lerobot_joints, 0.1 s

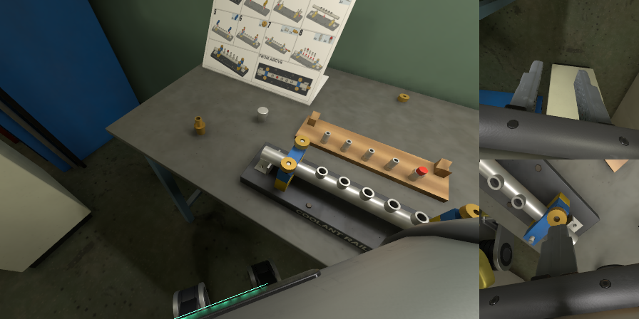R joints 79 143 -59 144 -61 97 -1, 112 -395 163, -2 8 -100, 12 -99 -8, 0. L joints 109 73 -81 116 -79 110 -101, 362 332 216, 8 6 -99, -56 83 0, 37. Torso joints 324. Base. Head -17 54. Camera 110 -22 388, 57 -18 -80, -30 -95 0
{"right_j1.pos": 79.0, "right_j2.pos": 142.7, "right_j3.pos": -59.4, "right_j4.pos": 143.8, "right_j5.pos": -61.0, "right_j6.pos": 97.0, "right_j7.pos": -1.5, "right_grip.pos": 0, "left_j1.pos": 108.9, "left_j2.pos": 73.2, "left_j3.pos": -81.4, "left_j4.pos": 116.4, "left_j5.pos": -78.6, "left_j6.pos": 110.2, "left_j7.pos": -101.0, "left_grip.pos": 34, "t1.pos": 323.7, "forward.pos": 0.0, "left.pos": 0.0, "turn_left.pos": 0.0, "pan.pos": -17.4, "tilt.pos": 53.5}

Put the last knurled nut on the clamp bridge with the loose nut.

{"right_j1.pos": 78.4, "right_j2.pos": 142.9, "right_j3.pos": -59.4, "right_j4.pos": 143.7, "right_j5.pos": -61.0, "right_j6.pos": 96.6, "right_j7.pos": 26.4, "right_grip.pos": 0, "left_j1.pos": 108.9, "left_j2.pos": 73.2, "left_j3.pos": -81.4, "left_j4.pos": 116.4, "left_j5.pos": -78.6, "left_j6.pos": 110.2, "left_j7.pos": -101.0, "left_grip.pos": 34, "t1.pos": 324.0, "forward.pos": 0.0, "left.pos": -0.1, "turn_left.pos": 0.0, "pan.pos": -17.5, "tilt.pos": 53.5}
